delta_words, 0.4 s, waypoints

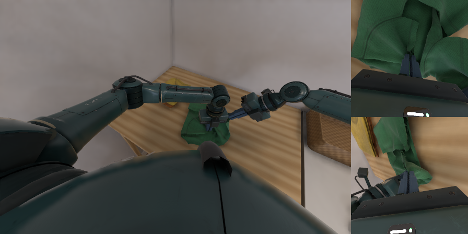R 251 410 317, -56 81 19, 76 59 -27, 3. L 163 489 305, 5 100 0, 100 -5 5, 4. Base. Head 14 53. Camera 1277, 0 79 61, 100 0 0

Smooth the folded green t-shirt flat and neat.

R right 0 open 3 L right 7 down 1 cw 1 tipleft 6 open 2 B500500500
